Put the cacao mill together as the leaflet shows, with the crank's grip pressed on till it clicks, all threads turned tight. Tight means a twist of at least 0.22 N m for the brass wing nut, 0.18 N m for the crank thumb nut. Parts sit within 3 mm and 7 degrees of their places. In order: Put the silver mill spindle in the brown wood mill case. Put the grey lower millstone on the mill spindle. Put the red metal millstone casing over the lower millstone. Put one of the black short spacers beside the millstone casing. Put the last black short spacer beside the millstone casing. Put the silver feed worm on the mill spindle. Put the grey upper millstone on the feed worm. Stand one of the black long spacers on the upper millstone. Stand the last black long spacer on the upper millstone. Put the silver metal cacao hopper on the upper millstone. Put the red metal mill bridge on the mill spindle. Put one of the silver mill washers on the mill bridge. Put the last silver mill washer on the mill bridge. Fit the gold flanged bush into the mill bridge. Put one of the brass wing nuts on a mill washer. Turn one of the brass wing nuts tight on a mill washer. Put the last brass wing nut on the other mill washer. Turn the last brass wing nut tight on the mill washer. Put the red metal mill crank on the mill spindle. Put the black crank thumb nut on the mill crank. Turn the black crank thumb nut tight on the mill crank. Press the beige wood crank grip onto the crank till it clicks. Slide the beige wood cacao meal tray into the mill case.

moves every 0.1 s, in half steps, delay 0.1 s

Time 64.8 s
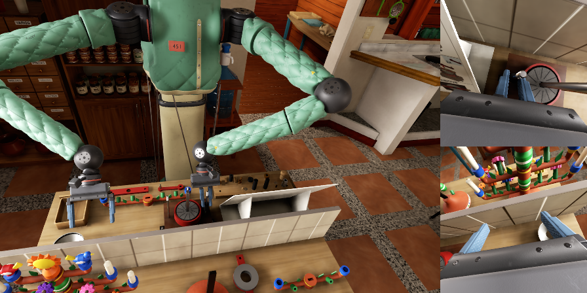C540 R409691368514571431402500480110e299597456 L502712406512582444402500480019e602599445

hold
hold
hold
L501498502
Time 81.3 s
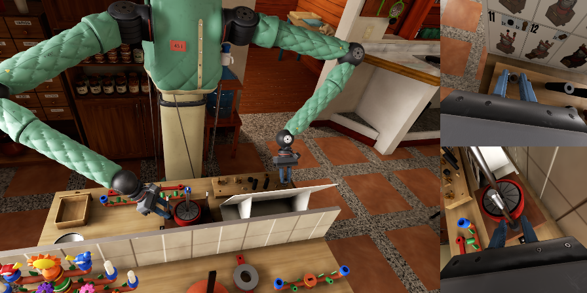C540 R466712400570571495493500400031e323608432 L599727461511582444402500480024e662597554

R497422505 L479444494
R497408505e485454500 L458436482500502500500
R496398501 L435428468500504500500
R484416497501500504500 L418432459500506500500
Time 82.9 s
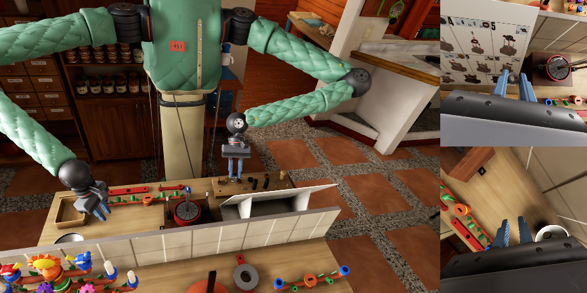C540 R404710387521598495474500403020e303589449 L523685422502582443400501497024e639602482

R389560481508510531500e515512482 L386452446499508503500
R414550488505508523500 L386450444499508503500
R444530490503504516500 L393446446500508500500
R461522496504502511500 L404448455500506500500e416478415
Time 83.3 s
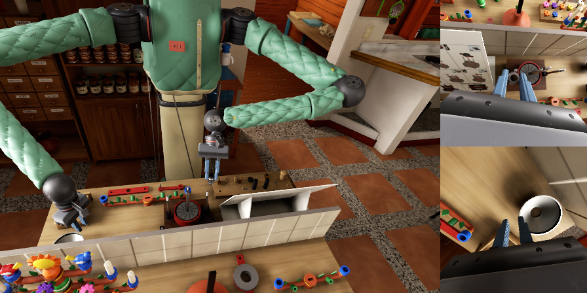C540 R384721383504600499469500405020e303591449 L499675410498582443400500503024e621600460

R474518498502502508500 L423454464498506501500e429476435
R487510500 L441470475e445488453
L458486482
R503496503499500503500 L474496490500502500500
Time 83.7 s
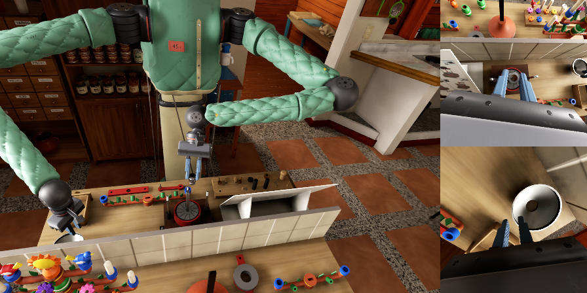C540 R381724382501600500468500405020e304592448 L485669403497582443400500506024e609597450

L487500494
L496504499
R501496502 L501508502
hold
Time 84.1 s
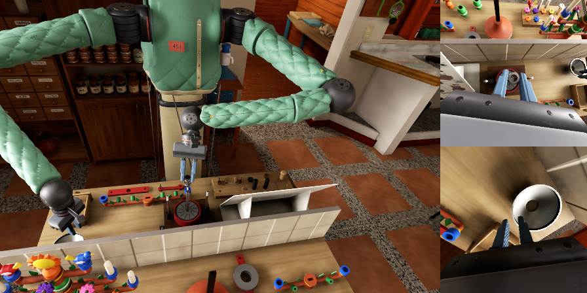C540 R381724382500600500468500405020e304592448 L483670402496582443400500507024e607598448

hold
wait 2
L503498503
R505494503 L506498504
L508498504
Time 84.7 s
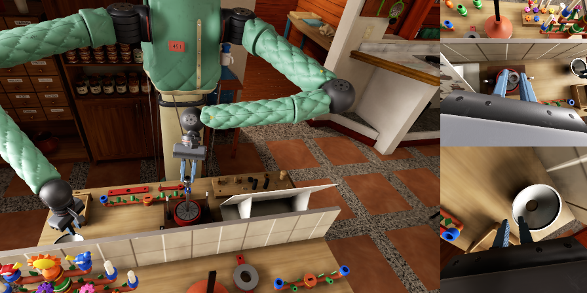C540 R381724382500600500468500405020e304592448 L483671402496582443400500507024e608598448

hold
hold
hold
hold
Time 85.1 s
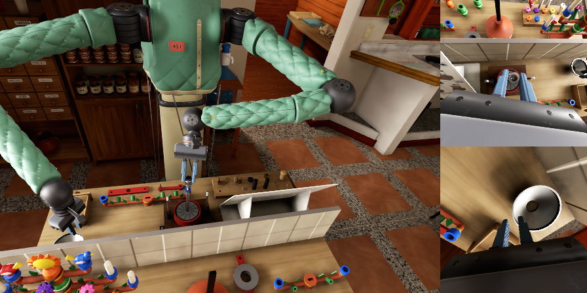C540 R381724382500600500468500405020e304592448 L484671402497582443400500506024e608598449

hold
L501496504
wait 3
L501500502
L499502503
L497506503
L499508503
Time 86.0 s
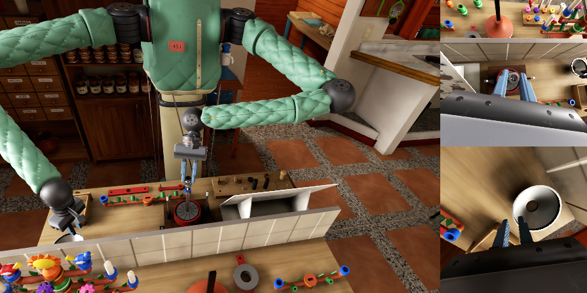C540 R381724382500600500468500405020e304592448 L484671402496582443400500507024e607599448

L501508502
L503508501
L501508504
L501508504
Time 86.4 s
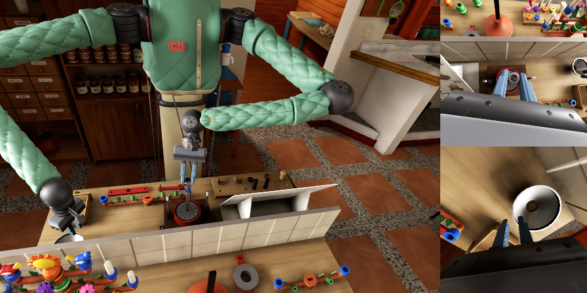C540 R381724382500600500468500405020e304592448 L483674402497582443400500506024e607600449

L501506502
L501506502
L501508504
L501508504
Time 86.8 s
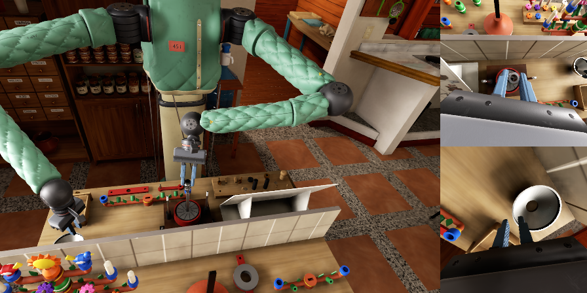C540 R381724382500600500468500405020e304592448 L483676402497582443400500506024e607602449

L503508503
L503508503
L501508504
L501508504
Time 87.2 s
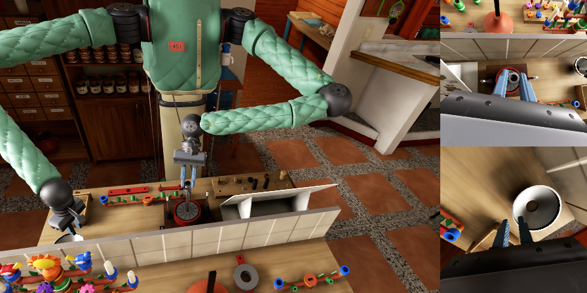C540 R381724382500600500468500405020e304592448 L483678402497582443400500506024e607603449

L501508504
L501508502
L501506502
hold
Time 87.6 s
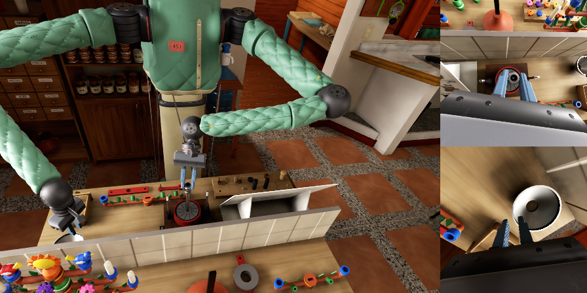C540 R381724382500600500468500405020e304592448 L483680402496582443400500507024e606604449

hold
hold
L501520504
L501546504
